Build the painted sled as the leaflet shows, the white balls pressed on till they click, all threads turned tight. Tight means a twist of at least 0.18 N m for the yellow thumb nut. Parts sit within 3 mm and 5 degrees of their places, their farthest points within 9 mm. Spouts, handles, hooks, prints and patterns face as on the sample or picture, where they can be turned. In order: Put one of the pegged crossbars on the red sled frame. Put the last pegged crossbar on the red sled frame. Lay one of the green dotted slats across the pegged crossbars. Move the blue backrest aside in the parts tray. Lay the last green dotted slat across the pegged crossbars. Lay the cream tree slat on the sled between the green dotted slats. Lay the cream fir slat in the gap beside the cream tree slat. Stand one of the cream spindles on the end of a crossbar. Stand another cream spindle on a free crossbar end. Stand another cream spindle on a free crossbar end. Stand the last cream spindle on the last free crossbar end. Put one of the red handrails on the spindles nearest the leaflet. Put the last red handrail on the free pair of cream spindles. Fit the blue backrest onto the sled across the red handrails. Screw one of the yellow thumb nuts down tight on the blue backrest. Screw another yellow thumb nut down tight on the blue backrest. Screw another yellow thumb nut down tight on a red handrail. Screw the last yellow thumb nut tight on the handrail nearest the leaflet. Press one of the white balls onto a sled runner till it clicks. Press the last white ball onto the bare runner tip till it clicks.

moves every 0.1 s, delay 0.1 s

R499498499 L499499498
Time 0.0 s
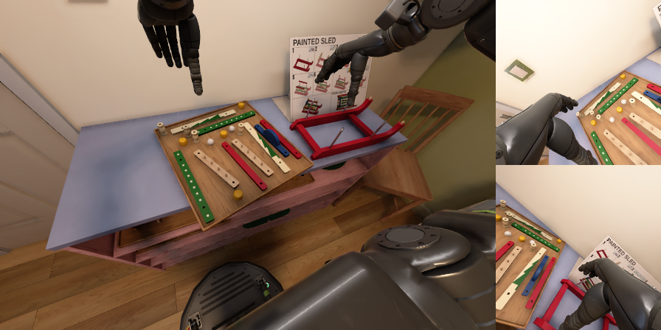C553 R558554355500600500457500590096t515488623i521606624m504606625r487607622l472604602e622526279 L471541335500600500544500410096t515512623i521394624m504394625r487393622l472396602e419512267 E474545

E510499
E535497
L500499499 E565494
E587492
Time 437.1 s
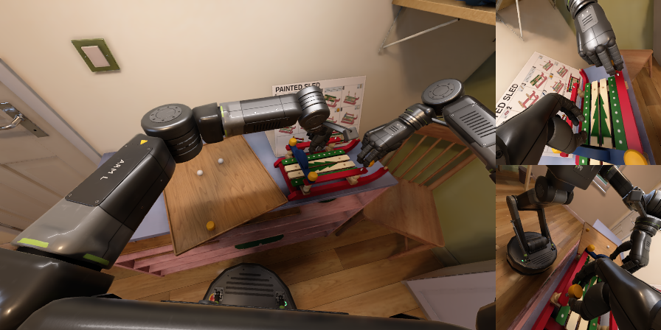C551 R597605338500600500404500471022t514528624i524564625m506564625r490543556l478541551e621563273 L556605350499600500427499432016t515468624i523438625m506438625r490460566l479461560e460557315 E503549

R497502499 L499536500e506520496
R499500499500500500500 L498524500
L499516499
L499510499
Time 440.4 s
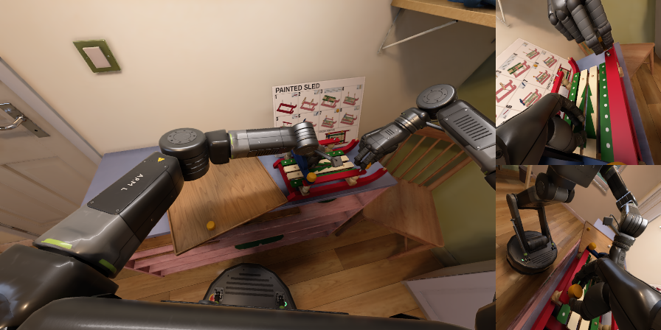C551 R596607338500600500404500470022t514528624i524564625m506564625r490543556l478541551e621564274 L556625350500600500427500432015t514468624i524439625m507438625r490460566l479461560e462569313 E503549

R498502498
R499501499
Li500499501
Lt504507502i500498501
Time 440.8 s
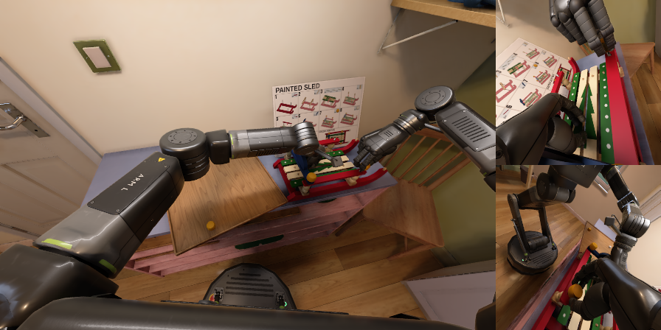C551 R596608338500600500405500470022t514528624i524564625m506564625r490543556l478541551e622564274 L556625350500600500427500432015t514469624i524439625m507438625r490460566l479461560e462569313 E503549

hold
Lm500498501
Li500497501
Lt504508502
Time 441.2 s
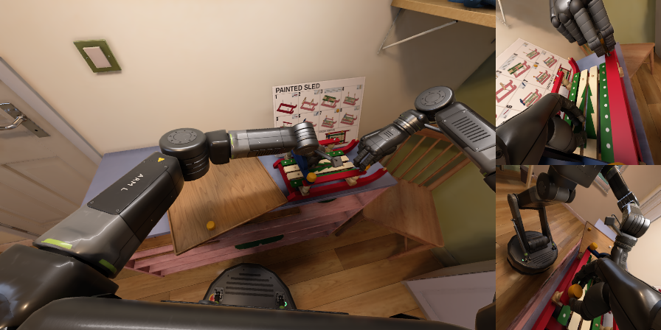C551 R596608338500600500405500470022t514528624i524564625m506564625r490543556l478541551e622564274 L557625350500600500427500432015t514468624i523439625m506438625r490460566l479461560e462569313 E503549

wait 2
Lt505509502i501497500
R499500501
Lm499498501
hold
Lt505510502i500498501
hold
Lm500499501
Lt506511503
R499499499500501500500 Lm501499501
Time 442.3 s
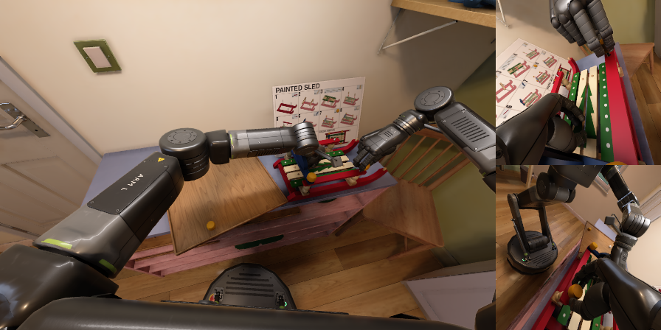C551 R596608338500600500405500470022t514528624i524564625m506564625r490543556l478541551e622564274 L557625350500600500427500432015t514468624i524437625m506438625r490460566l479461560e462569313 E503549

R499500499t502511497m500494498 Li500498501
Lt506512502
R499501500 Li500499500
R499502500 Lt505513502m500499500
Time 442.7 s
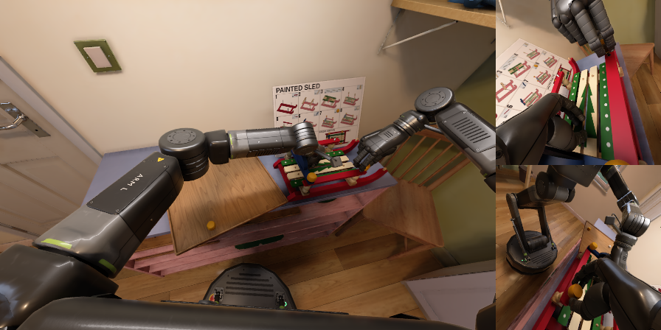C551 R596608338500600500404500470022t515528624i524565625m506564625r490543556l478541551e622564274 L556625350500600500427501432015t515467624i524437626m506437626r490460566l479461560e462569313 E503549

R499502500 Lt505513502i500499500
R499502500
R499503500 Lt505513502
R499504500 Li500500501
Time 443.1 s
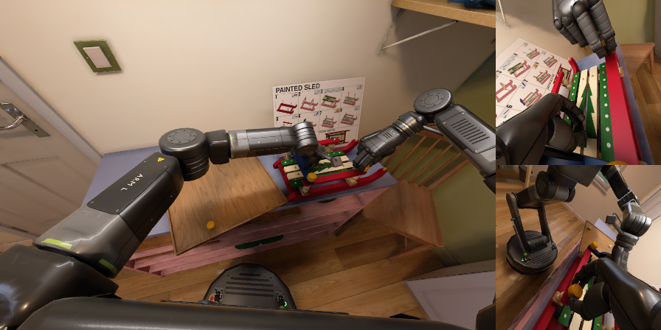C551 R596609338500600500404500470022t515528624i524565625m506564625r490543556l478541551e622565273 L556625350500600500427500432016t515468624i524437625m506437625r490460566l479461560e462569313 E503549

R499503500 Lt505514502
hold
R500500500 Li500499500
R500499500t501509498i499495499m499495498
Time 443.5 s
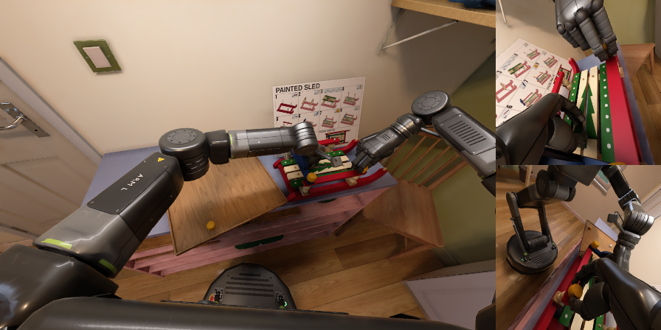C551 R596611338500600500404500470021t515528624i524565625m506565625r490543556l478541551e622565273 L557625350501600500427501432016t515469624i524439626m506437625r490460566l479461560e462569313 E503549

Rt501507499i499496499
R500499500500502500500t501509498i499495499
R500499500500509500500t501507499i499496499 Lm500501500
R500500500500520500500t501508498i499495499
R500500500500534500500t501509498i499494499 Li500498500
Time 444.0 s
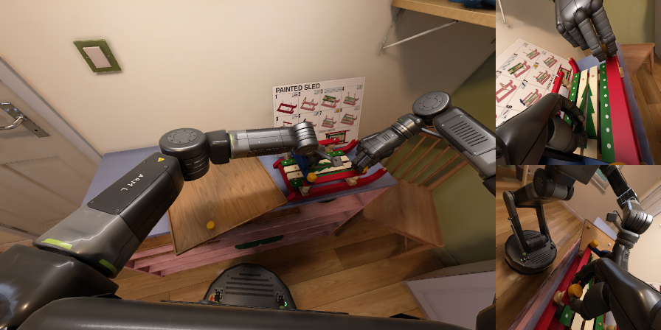C551 R596611338500600500403500475021t515529624i524565626m505565625r490543556l478541551e623565272 L557625350500600500427500432016t515469624i524438625m506437625r490460566l479461560e462569313 E503549

R500500500500546500500t501510497i499493498m500494497
R500500500500552500500e521488453
R500500499500553500500m500494498
R500499500500550500500
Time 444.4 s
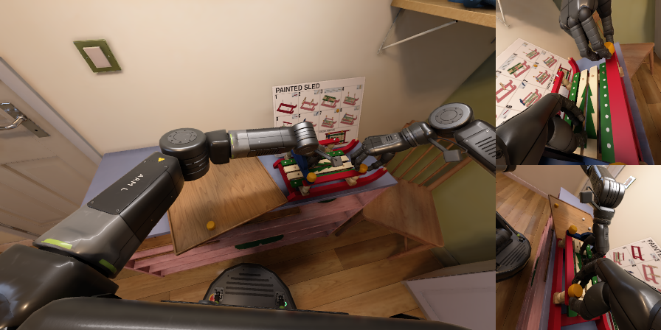C551 R596611338500600500406500533021t515529624i525565625m505564624r490543556l478541551e630563258 L556625350500600500427500432016t515468624i524437625m506437625r490460566l479461560e462569313 E503549

R500500500500548500500
R500500500501545500500 Li500499501
R500499500501542500500
R500500500500541500500 L495517496t505514503
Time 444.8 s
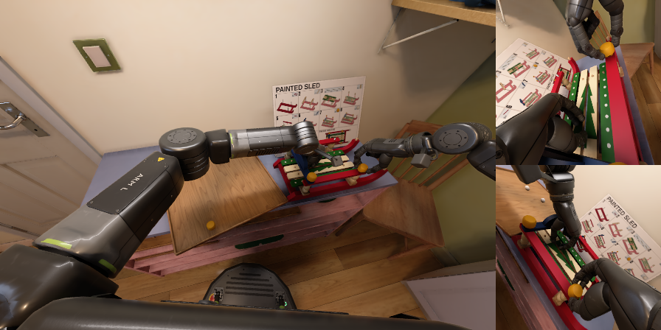C551 R596611338500600499448501585021t516529624i525565625m506564625r490543556l478541551e634558245 L556625350500600500427500432016t515468624i524437625m506437625r490460566l479461560e462568313 E503549

R500500500500542500500
R500500500500542500500
R500500500500545500500
R500500500500549500500 Lt505515502i501500500
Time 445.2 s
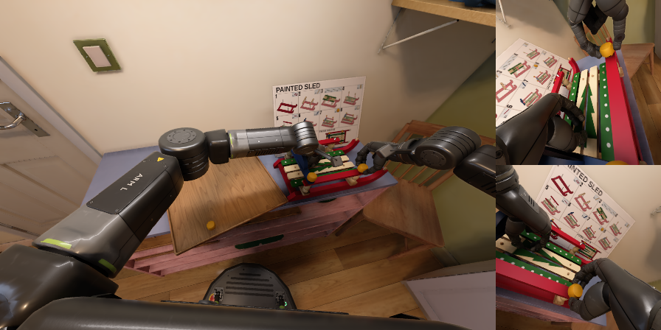C551 R596611337500600500504500600021t515529624i525565625m506564625r490543556l478541551e634558245 L557625350500600500427500432015t515467624i524437626m506438625r490460566l479461560e462569313 E503549

R500500500500552500500t499510498e489512536
R500500500499552500500
R500499500499539499500 Lt505515502
hold
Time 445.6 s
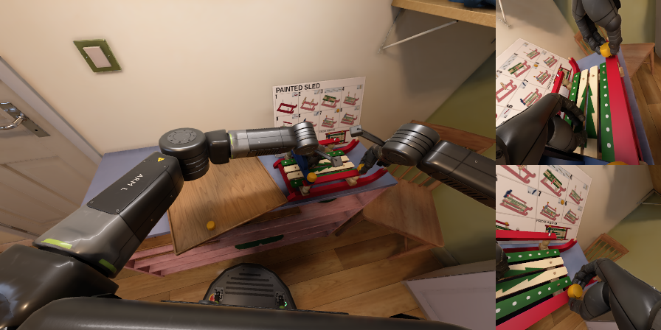C551 R596611337499600500569500573021t515528624i525564625m506564625r490543556l478541551e630564258 L556625350500600500427500432016t516468624i524437625m506438625r490460566l479461560e462569313 E503549

R500499500500504499500 Lt504515502
Li499500500
hold
Rt501508498i499497499m500497499
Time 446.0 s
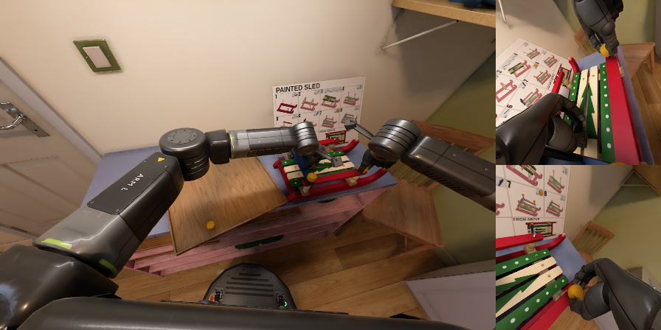C551 R596611337500600500580500560021t514528624i524564625m505564625r490543556l478541551e628565262 L557625350500600500427500432016t515468624i524438625m506438625r490460566l479461560e462569313 E503549

R501498501500498500500t500502500i500499500m500499500
R501497502500494500500t500499500i500501500m500501500
R501497501500487500500t500499500i500502500m500502500 Lm500499500
R500498501500477500500t500499500i500503500m500503500
